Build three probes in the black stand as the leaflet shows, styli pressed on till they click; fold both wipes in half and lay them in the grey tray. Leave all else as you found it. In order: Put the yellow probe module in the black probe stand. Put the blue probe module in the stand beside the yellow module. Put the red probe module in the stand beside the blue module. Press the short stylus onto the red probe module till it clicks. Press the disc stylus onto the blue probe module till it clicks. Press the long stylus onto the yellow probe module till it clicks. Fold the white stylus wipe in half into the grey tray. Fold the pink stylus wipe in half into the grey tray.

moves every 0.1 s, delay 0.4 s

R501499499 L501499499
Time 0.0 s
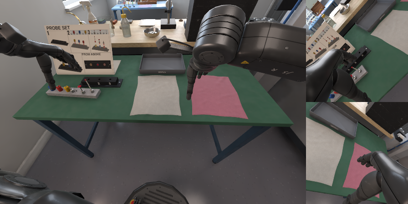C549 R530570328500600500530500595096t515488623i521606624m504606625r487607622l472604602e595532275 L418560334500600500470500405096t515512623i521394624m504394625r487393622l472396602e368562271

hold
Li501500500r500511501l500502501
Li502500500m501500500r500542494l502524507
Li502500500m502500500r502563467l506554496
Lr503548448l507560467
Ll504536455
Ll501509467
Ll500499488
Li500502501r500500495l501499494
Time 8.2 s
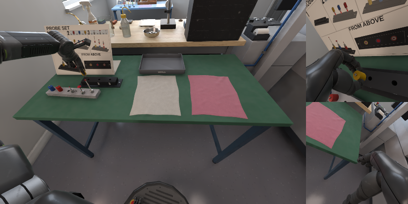C549 R618570274500600500530500595096t515488623i521606624m504606625r487607622l472604602e627552180 L392595396500600500556500417017t515470624i524438625m506438625r490457556l478459551e394523301

hold
hold
hold
hold
L499498499
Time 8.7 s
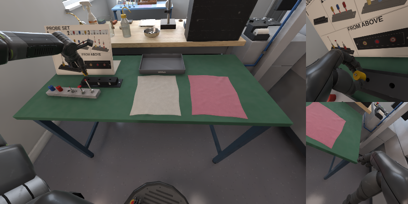C549 R618570274500600500530500595096t515488623i521606624m504606625r487607622l472604602e627552180 L393596396500600501556501417017t515470624i524438625m506438625r490457556l478459551e395523301

L498498499
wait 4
L501501499
L501503498
L500505498
L500505498
L500505498
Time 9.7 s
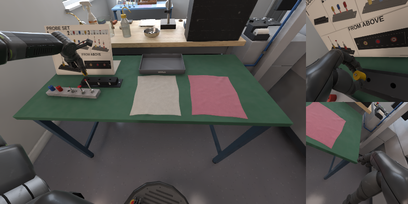C549 R618570274500600500530500595096t515488623i521606624m504606625r487607622l472604602e627552180 L392596396500600501556501417017t515470624i524438625m506438625r490457556l478459551e394523301

L500504499
L500504499
L500504500
L500504500
L500504500
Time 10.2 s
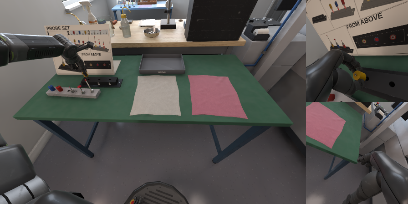C549 R618570274500600500530500595096t515488623i521606624m504606625r487607622l472604602e627552180 L392599396500600501556501417017t515470624i524438625m506438625r490457556l478459551e394524301

L500504499
L500505499
L500505499
L500505499
L500504499
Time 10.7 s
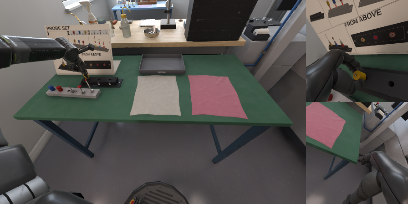C549 R618570274500600500530500595096t515488623i521606624m504606625r487607622l472604602e627552180 L392601396500600501556501417017t515470624i524438625m506438625r490457556l478459551e395525302

L500504499
L500504500
L500504500
hold
L500499500
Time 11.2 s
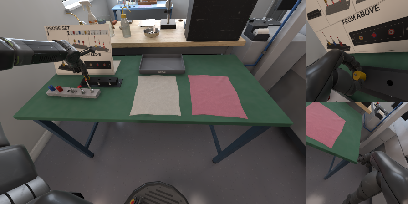C549 R618570274500600500530500595096t515488623i521606624m504606625r487607622l472604602e627552180 L392604396500600501556501417017t515470624i524438625m506438625r490457556l478459551e395526302

L499499499
hold
hold
hold
hold
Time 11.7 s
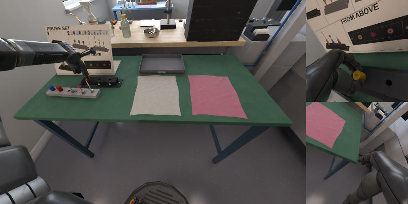C549 R618570274500600500530500595096t515488623i521606624m504606625r487607622l472604602e627552180 L393605396500600501556501417017t515470624i524438625m506438625r490457556l478459551e395526303

Lt500492498i499504499
Lt500497500i500501500m500502500
Lt500501500i500499500m500499500
Lt500501500i500499500m500499500
Lt500502500i500498500m500498500
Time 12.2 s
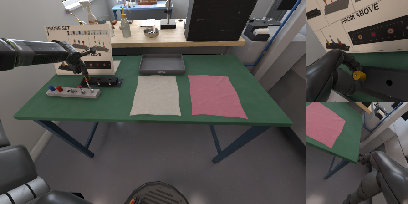C549 R618570274500600500530500595096t515488623i521606624m504606625r487607622l472604602e627552180 L393605396500600501556501417017t515470624i524438625m506438625r490457556l478459551e395526303

Lt500502500i500498500m500497500
Lt500503500i500497500m500497500
Lt500501500i500497500m500497500r500501502l500501501
Lt500501500r500502504l500501503
Lr500503505l500501503
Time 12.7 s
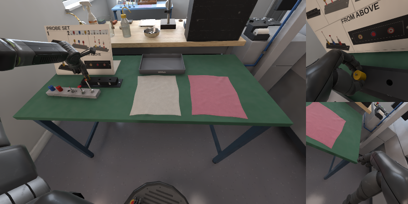C549 R618570274500600500530500595096t515488623i521606624m504606625r487607622l472604602e627552180 L392605396500600501556500417022t515473624i524435625m506435625r490457556l478459551e395526303

L500497500t500502500i500498500m500498500r500501506l501501505
L500489500t500503500i500497500m500497500l500500503
L499478499r500499503l500500503
L491470495500501500500r500500502
L480468491499503500500l500500502
L465479485499505500500r500501501
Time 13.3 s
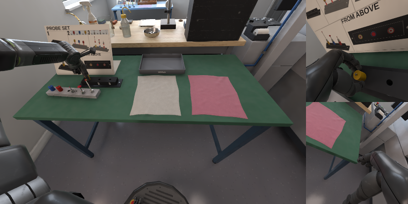C549 R618570274500600500530500595096t515488623i521606624m504606625r487607622l472604602e627552180 L392605396500600501556500417028t515475624i524432625m506432625r490460562l478460555e395526303

L455491481500507500500
L449500479500508500500r500500501l501501501
L449500479500508500500
L450500480500508500500
L450499480500508500500
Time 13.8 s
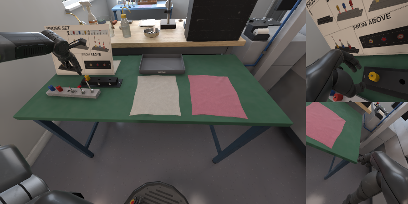C549 R618570274500600500530500595096t515488623i521606624m504606625r487607622l472604602e627552180 L382593392500600500552500415033t515477624i524430625m506429625r490460565l478460559e385525293

L453499481500508500500
L457499482499507500500
L469503487499505501500
L480506492500503501500
L492505496
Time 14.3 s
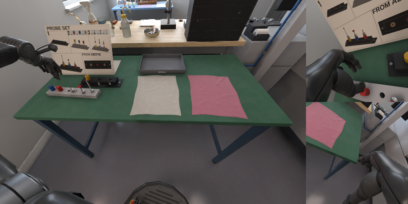C549 R618570274500600500530500595096t515488623i521606624m504606625r487607622l472604602e627552180 L360593383500600500541500409033t515477624i524430625m506429625r490460566l479461560e375534283

hold
hold
hold
hold
hold
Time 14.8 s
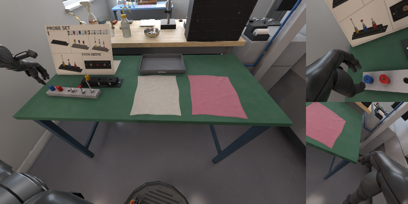C549 R618570274500600500530500595096t515488623i521606624m504606625r487607622l472604602e627552180 L345595377500600500533500406033t515477624i524430625m506429625r490460566l479461560e371541278

L502499501
hold
L502498501
hold
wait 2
L500508499500501500500
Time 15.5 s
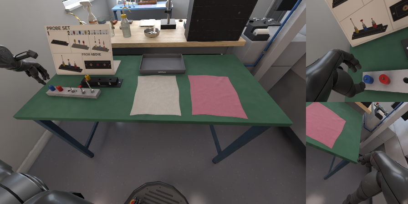C549 R618570274500600500530500595096t515488623i521606624m504606625r487607622l472604602e627552180 L345595377500600500533500406033t515477624i524430625m506429625r490460566l479461560e371540279

L500517499
L500524499
L501523500
L501520500
L501514500
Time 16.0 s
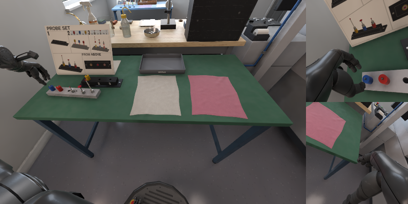C549 R618570274500600500530500595096t515488623i521606624m504606625r487607622l472604602e627552180 L345597377500600500533500406033t515477624i524429625m506429625r490460566l479461560e371541279

L501507500
hold
hold
Lt500497500i500503500m500503500
Lt500495500i500505500m500505500
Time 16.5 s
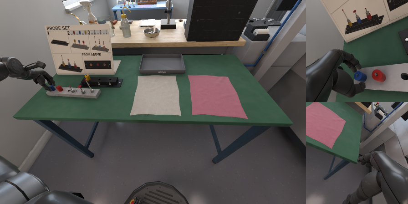C549 R618570274500600500530500595096t515488623i521606624m504606625r487607622l472604602e627552180 L345607377500600500533500405033t515477624i524429625m506429625r490460566l479461560e372543280

Li500505500m500505500
Lt500496500i500505500m500505500
Lt500496500i500505500m500505500
Lt500496500i500505500m500505500
Lt500501500i500501500m500503500
Lt500496499i499502499m500502499r500500499
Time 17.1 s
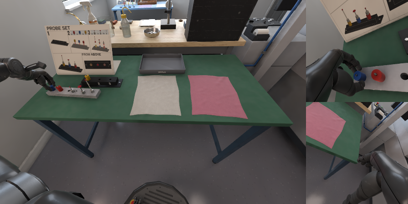C549 R618570274500600500530500595096t515488623i521606624m504606625r487607622l472604602e627552180 L345607377500600500533500405023t515473624i524435625m506434625r490460566l479461560e372543280

Lt501491497i499504498m500503498r500500497l500500498
Lt501487496i499505498m500504497
Lt501488497r500500497l501500497
Li499506498m500505498r500500497
Lr500500497l501499497
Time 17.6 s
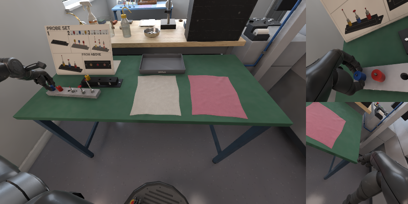C549 R618570274500600500530500595096t515488623i521606624m504606625r487607622l472604602e627552180 L345607377500600500533500405018t515471624i524438625m506438625r490460565l479461559e372543280

Lr500500497
hold
Li499506499r500499497l500500498
L501493500
L501484500
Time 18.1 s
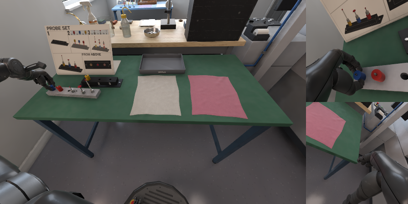C549 R618570274500600500530500595096t515488623i521606624m504606625r487607622l472604602e627552180 L345607377500600500533500405017t515470624i524438625m506438625r491460560l479460554e372543280

L501473500r499499498l500499499
L500463500
L508460502500499500500
L523463506500498500500r500498499l500499499
L538474510500496500500
L549488514500494500500
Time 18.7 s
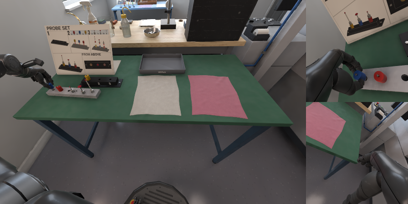C549 R618570274500600500530500595096t515488623i521606624m504606625r487607622l472604602e627552180 L345600377500600500533500405017t515470624i524438626m506438625r490459557l479459552e371541279

L554500515499493500500
L556504516499494500500
L557504516500494500500
L557503516501493500500
L556503516500493500500
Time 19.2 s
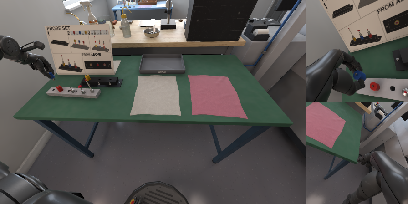C549 R618570274500600500530500595096t515488623i521606624m504606625r487607622l472604602e627552180 L361588382500600500539500408017t515470624i524438626m506438625r490457556l478458551e375533282

L556503516500493499500
L555503516500494499500
L552504515501494500500
L542507511500495500500
L526513506
